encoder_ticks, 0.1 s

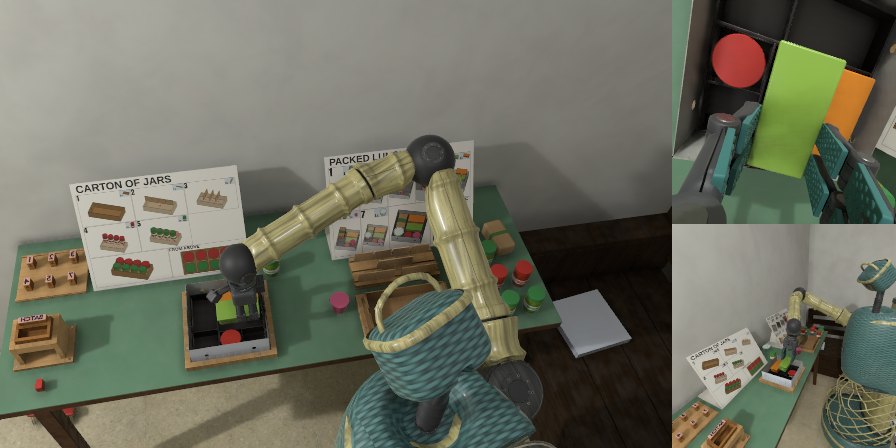R joints 117 12 77 112 -77 -79 22, 570 160 885, 16 -5 -99, 95 -27 17, 51. Torso joints 452. Camera -252 374 2204, 56 -31 -77, -45 -89 3
3379,2185,2927,3328,1174,1155,2304,51,452

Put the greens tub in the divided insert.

3376,2187,2925,3329,1170,1158,2304,40,452
